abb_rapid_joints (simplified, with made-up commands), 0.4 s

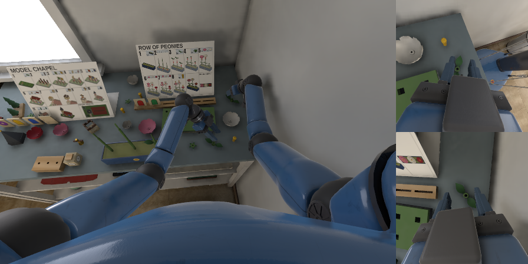R joints 9 34 58 14 -61 -25, 748 -270 84, 54 13 -83, 23 -97 0, 57. L joints -24 25 76 44 -101 -87, 466 -122 113, -34 -60 -73, -87 48 1, 34. Torso joints 688. Base. Camera 97 -7 816, 49 -4 -87, -9 -100 0
T_ROB_R: MoveAbsJ [8.6,34.1,58.4,13.8,-61.3,-25.1], v10, fine, tool0;
T_ROB_R: g_MoveTo 57.3;
T_ROB_L: MoveAbsJ [-23.9,24.5,75.6,43.9,-101.0,-86.5], v10, fine, tool0;
T_ROB_L: g_MoveTo 34.2;
Set_torso [688.3];
Set_base [0.0,0.0,0.0];

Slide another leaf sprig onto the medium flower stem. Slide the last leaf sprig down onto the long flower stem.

T_ROB_R: MoveAbsJ [9.1,34.6,56.5,14.1,-58.9,-24.8], v30, fine, tool0;
T_ROB_L: MoveAbsJ [-23.9,24.4,73.9,43.8,-99.6,-87.9], v30, fine, tool0;
Set_base [0.0,-0.1,0.0];
